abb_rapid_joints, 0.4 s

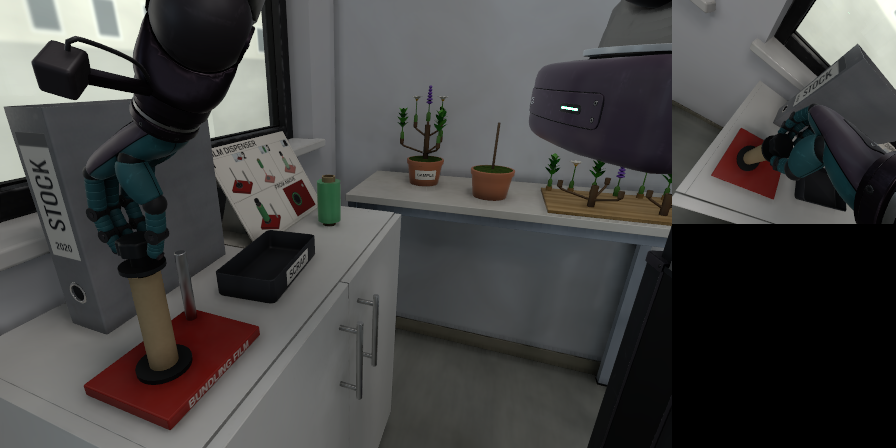R joints -10 49 15 103 78 -29 -55, 575 150 183, 1 0 -100, 97 -22 1, 34, tips 15 22 124, 22 71 125, 4 70 125, -13 66 122, -28 69 109. Torso joints 848. Base. Camera 293 467 344, 19 -91 -36, -98 -19 -1
MoveAbsJ [-10.1,49.2,14.7,103.1,77.6,-28.9,-55.5], vmax, fine, tool0;
g_MoveTo 33.5;
Set_thumb [15.4,21.7,124.2];
Set_index [21.8,70.6,125.4];
Set_middle [3.7,69.8,124.6];
Set_ring [-12.7,66.3,121.6];
Set_little [-27.6,68.7,108.8];
Set_torso [847.5];
Set_base [0.0,0.0,0.0];

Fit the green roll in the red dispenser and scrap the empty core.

MoveAbsJ [16.1,54.3,31.1,100.3,24.5,2.2,-69.6], vmax, fine, tool0;
g_MoveTo 18.6;
Set_thumb [18.1,54.7,113.0];
Set_index [20.9,51.6,120.1];
Set_middle [4.2,62.7,122.3];
Set_ring [-12.7,66.2,121.6];
Set_little [-27.6,68.5,108.8];
Set_base [0.1,-0.1,0.0];
